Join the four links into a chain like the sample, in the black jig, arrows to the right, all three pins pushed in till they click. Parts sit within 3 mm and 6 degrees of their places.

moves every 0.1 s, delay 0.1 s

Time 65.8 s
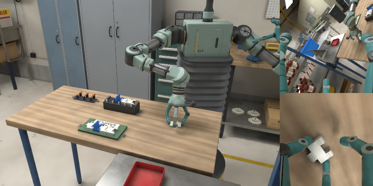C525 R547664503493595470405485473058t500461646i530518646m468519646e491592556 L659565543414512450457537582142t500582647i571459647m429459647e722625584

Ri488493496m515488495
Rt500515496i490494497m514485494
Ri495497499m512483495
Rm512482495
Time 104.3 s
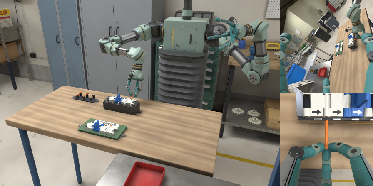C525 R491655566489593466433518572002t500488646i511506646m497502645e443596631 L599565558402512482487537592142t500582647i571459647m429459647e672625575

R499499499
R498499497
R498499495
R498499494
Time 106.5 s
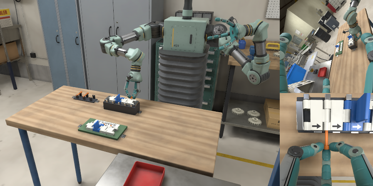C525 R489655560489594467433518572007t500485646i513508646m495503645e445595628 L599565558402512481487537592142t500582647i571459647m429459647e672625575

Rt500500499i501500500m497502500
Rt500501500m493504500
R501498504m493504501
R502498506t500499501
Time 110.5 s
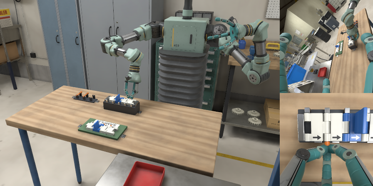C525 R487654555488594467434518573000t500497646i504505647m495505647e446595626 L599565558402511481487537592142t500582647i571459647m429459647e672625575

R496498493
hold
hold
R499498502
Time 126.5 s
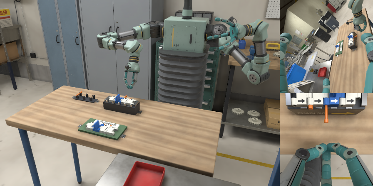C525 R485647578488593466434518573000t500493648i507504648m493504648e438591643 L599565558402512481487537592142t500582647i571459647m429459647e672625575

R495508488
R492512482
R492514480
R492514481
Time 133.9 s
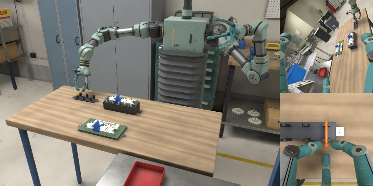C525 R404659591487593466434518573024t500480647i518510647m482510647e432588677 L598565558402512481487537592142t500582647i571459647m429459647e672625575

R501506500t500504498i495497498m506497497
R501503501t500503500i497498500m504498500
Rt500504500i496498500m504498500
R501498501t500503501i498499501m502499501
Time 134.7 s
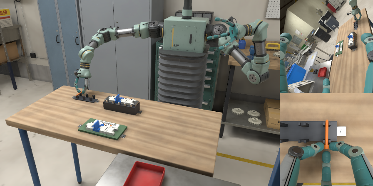C525 R405662590487593466434518573011t500486647i513508647m489506647e432589676 L598565558402512481487537592142t500582647i571459647m429459647e672625575

Ri501500500m504497500
Rm505497500
R501497501t500504499i496497498m503499498
Rt500508497i491494495m507497495
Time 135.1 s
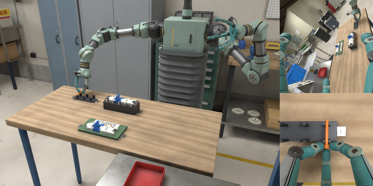C525 R404661590487593466434518573008t500485647i513508647m494503647e432589676 L598565558402512481487537592142t500582647i571459647m429459647e672625575

Rt500512495i486492492m510494492
Ri486491492m510494493
Rt500510495m509495494
Rt500508496i490492494m506496496
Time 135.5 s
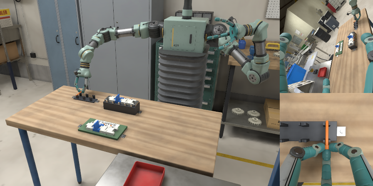C525 R405661591487593466434518573002t500489646i510508646m497502644e432589676 L598565558402512481487537592142t500582647i571459647m429459647e672625575

Rt500506497i492493495m504498497
hold
R501496500
R503493500
R509487499
R518482496
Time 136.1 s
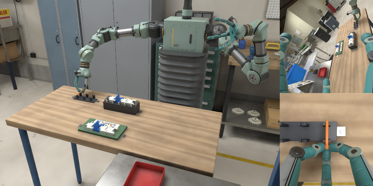C525 R405660590487593466434518573003t500488646i510508646m497502644e432588677 L598565558402512481487537592142t500582647i571459647m429459647e672625575

R532478492501500501500
R547478488502501502500
R559479485503501502500e499495489
R568481483503501502500e498495482
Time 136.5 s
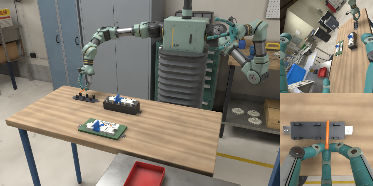C525 R413655589486593466434517573003t500488646i510508646m497502644e432587677 L598565558402512481487537592142t500582647i571459647m429459647e672625575

R572484482t500507496i492492495m504498498
R574487482
R574489481500500499500
R574491481499499498500
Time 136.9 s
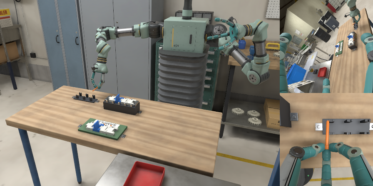C525 R436650583484594469434514574003t500488646i510508646m497502644e432586671 L599565558402512481487537592142t500582647i571459647m429459647e672626575

R572494482498499498500
R569496483497498498500
R560501484497499498500
R548507485498499498500
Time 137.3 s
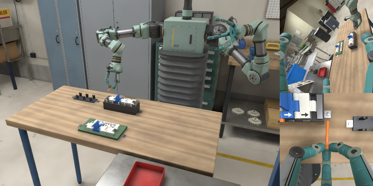C525 R460648578486593467434516573003t500488646i510508646m497502644e433588659 L599565558402512481487537592142t500582647i571459647m429459647e672625574

R532512487
R517514490i493491495
R507514494
R502511496
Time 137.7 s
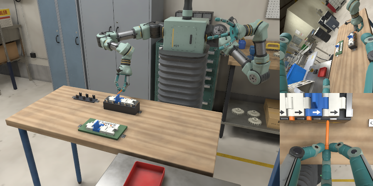C525 R473651574488593466434518573003t500488646i510507646m497502644e436591649 L599565558402512481487537592142t500582647i571459647m429459647e672625574

R500507498
hold
Rt500508496i491491494
Rt500509496
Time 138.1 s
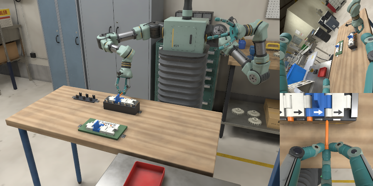C525 R473654572488593466434518572003t500488646i511507646m497502644e436593647 L599565558402512481487537592142t500582647i571459647m429459647e672625574

hold
Ri491490494
Ri490490493m505498497
Rt500509495
Rt500510495m505497497
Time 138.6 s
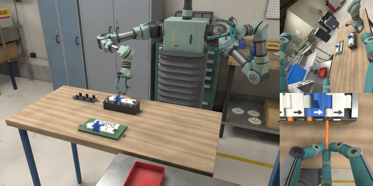C525 R473654572488593465434518572003t500488646i511507646m497502644e436593647 L599565558402512481487537592142t500582647i571459647m429459647e672625574

R499499501
Ri489489493
Ri489489492m506497497
Rt500510495
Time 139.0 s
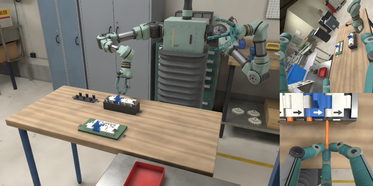C525 R473655572488593465434518572002t500488646i511507646m497502644e436593648 L599565558402512482487537592142t500582647i571459647m429459647e672625574

Rt500511495i488489492
hold
hold
R501499501
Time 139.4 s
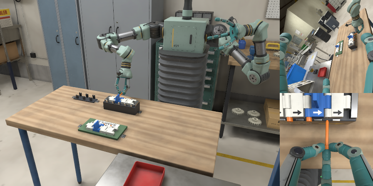C525 R473655572488593465434518572002t500489646i511507646m497502645e436593648 L599565558402512482487537592142t500582647i571459647m429459647e672625574

R501499500
R501499499
R500498498
R499498497
R499498495
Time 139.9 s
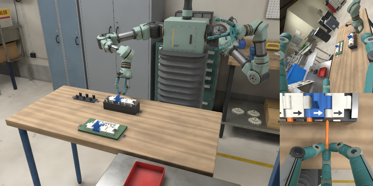C525 R473655572488593465434518572002t500489646i510507646m497502645e436593647 L599565558402512481487537592142t500582647i571459647m429459647e672625574

R498499495
R498499494499500500500
R498499495
R498499495499499501500
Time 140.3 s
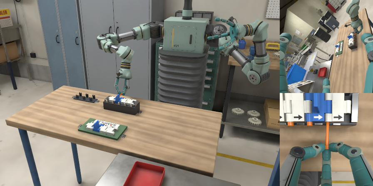C525 R472654570488593465434519572002t500489646i510507646m497502645e437594646 L599565558402512481487537592142t500582647i571459647m429459647e672625574

R497499495
R497499494
R497499494499500500500t500511494i489488492m505498497
R498499495
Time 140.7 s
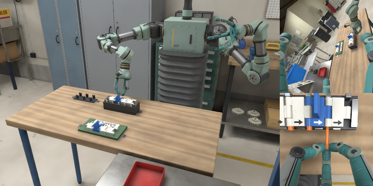C525 R472655568488593464433519572002t500489646i510507646m497502645e437594645 L599565558402512481487537592142t500582647i571459647m429459647e672625574

R498499497
hold
hold
hold
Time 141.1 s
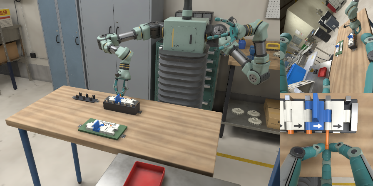C525 R471655566488593464433519572002t500489646i510507646m497502645e437594645 L599565558402512481487537592142t500582647i571459647m429459647e672625574

Rt500508495i491491494m504498497
Rt500503498i497497498m502499499
Rt500499500i501500500m499500500
Rt500498500i502501500m498501500
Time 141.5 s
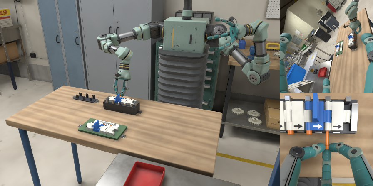C525 R471655566488593464433519572003t500488646i511508646m496503645e437594645 L599565558402512481487537592142t500582647i571459647m429459647e672625574

Rt500497500i503501500m497502500
Rt500496500i504501500m496502500
Rm497502500
R501499501t500499500i501500500
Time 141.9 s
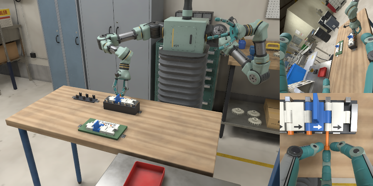C525 R471655566488592464433519572011t500484646i514510646m493505645e437594645 L599565558402512481487537592142t500582647i571459647m429459647e672625574

Ri499500500
R502498504i499499500m495503501
R502498506t500499500i500499500m494503501
R502498508m494503501
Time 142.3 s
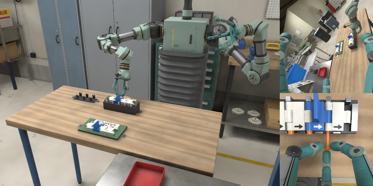C525 R471655566488592464433519572014t500484646i514509646m490507645e437594645 L599565558402512482487537592142t500582647i571459647m429459647e672625574

R502498508501501500500t500499501
R502497508501502500500m498501501
R502497508501502500500
Ri501500500
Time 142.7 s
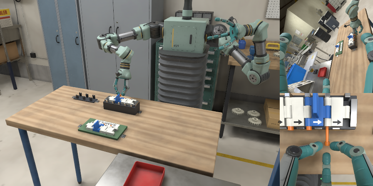C525 R472654568487593465434519573018t500483647i514509646m485509646e437594646 L599565558402512481487537592142t500582647i571459647m429459647e672625574

hold
hold
Rt500505500i497498500m503498500
Ri496498500m504497500
Rt500506500i496498500m504497500
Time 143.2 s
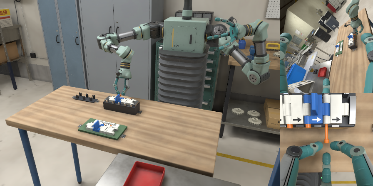C525 R472654569487593465434518573017t500484647i515508646m485509647e437593646 L599565558402512481487537592142t500582647i571459647m429459647e672625574

Rt500505500i496498500m505497500
Rt500505500i496498500m505497500
Rt500506500i496497500m505497500
Rt500505500i496497500m505497500
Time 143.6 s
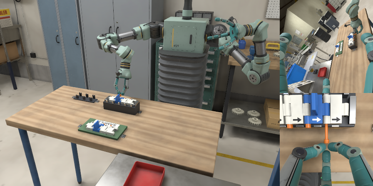C525 R472654569487593465434518573005t500491647i510506647m491505647e437593646 L599565558402512481487537592142t500582647i571459647m429459647e672625574

Ri496497500m505497500
Rt500503499i498499499m503498499
R500499499t500506497i494497497m507496496
R499499497i495497497m506496496
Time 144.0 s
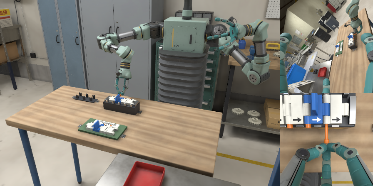C525 R472654569487593465434518573000t500493648i508505647m493504648e437593646 L599565558402512481487537592142t500582647i571459647m429459647e672625574

R498499495i494496497m507496496
R497498495
R497498494t500510495i489493494m512492493
R497498493t500520488i477486482m524485481
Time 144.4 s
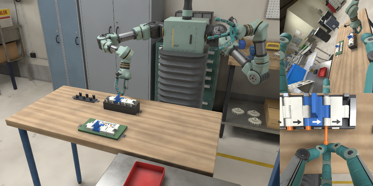C525 R471654568487593465434518573000t500494647i507505647m494505648e437593645 L599565558402512481487537592142t500582647i571459647m429459647e672625574

R496498492t500529479i466480468m535479466
R496499492t500530477i466479466m535478464
R497498493t500530476i465479464m536478462
R497498492t500529477i466478465
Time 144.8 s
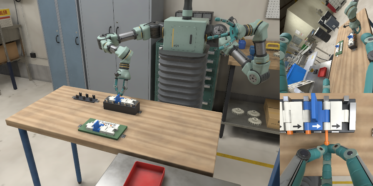C525 R471654566487593466434518573000t500497646i505505646m495505647e438593644 L599565558402512481487537592142t500582647i571459647m429459647e672625574

R496498491
R495498490
R494498489
R495498490499501500500
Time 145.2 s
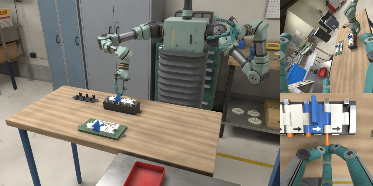C525 R470654565488593466434518573000t500497646i505506646m495505647e438594643 L599565558402512482487537592142t500582647i571459647m429459647e672625574

R495497490
R496497491
R496497491
R496498491
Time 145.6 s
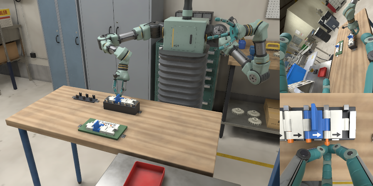C525 R469654562488593466435518574000t500497646i505505646m495505647e438594641 L599565558402512481487537592142t500582647i571459647m429459647e672626575

R495498491
R495498491
hold
R496497493
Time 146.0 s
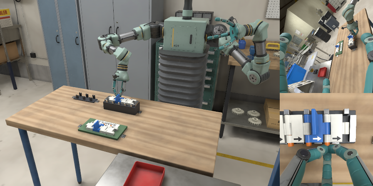C525 R469654561488593466435518574000t500497646i505506646m495505647e439594640 L599565558402512481487537592142t500582647i571459647m429459647e672625574

hold
hold
R499497501
R503497508
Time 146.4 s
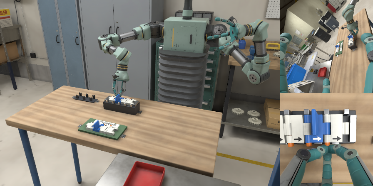C525 R469654561488593467435518574000t500498646i505506646m495506647e439594640 L599565558402512482487537592142t500582647i571459647m429459647e672626574

R504497511
R506495513t500528478m535477463
R507490515t500517487i476484478m525483476
R509483516t500494497i499497494m501497493
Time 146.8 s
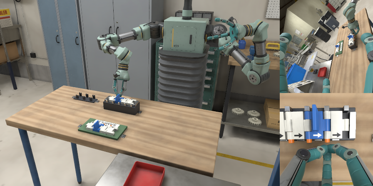C525 R470654563487593465435519574000t500497646i505505646m495505647e438594642 L598565557402512481487537592142t500582647i571459647m429459647e672626574

R510474516t500478500i517508500m483508499
R512467515t500479501i518511502m481510501
R513460513t500483502i516510503
R513457512
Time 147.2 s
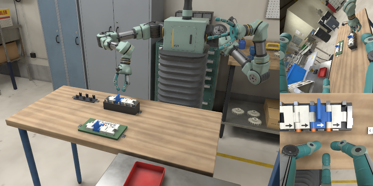C525 R473644569487593465435519574033t500474646i521512646m479512646e437588644 L599565558402512481487537592142t500582647i571459647m429459647e672625574

R512458511
R511462510m499501500
R509470508
R506479506
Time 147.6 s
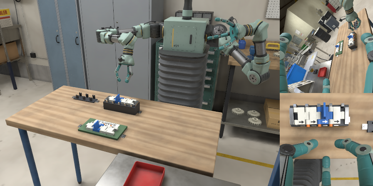C525 R477632571487593465435519574039t500472646i524514646m476514647e436583644 L599565558402512482487537592142t500582647i571459647m429459647e672625574

R504488504
hold
R501497501
hold
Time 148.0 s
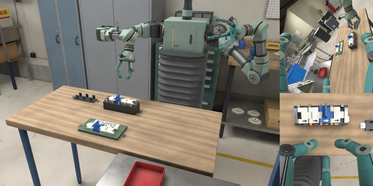C525 R478629572487593465435519574039t500472646i524514646m476514647e436580643 L599565558402512482487537592142t500582647i571459647m429459647e672625575

hold
hold
hold
hold
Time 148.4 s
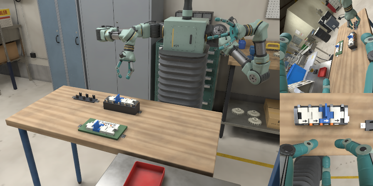C525 R478628572487593465435519574039t500472646i524514646m476514647e436580643 L599565558402512482487537592142t500582647i571459647m429459647e672625575

hold
hold
hold
hold
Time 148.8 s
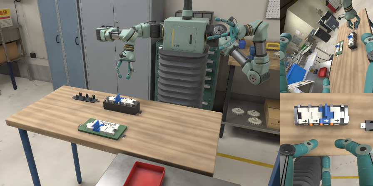C525 R478628572487593465435519574039t500472646i524514646m476514647e436580643 L599565558402512481487537592142t500582647i571459647m429459647e672625574

done
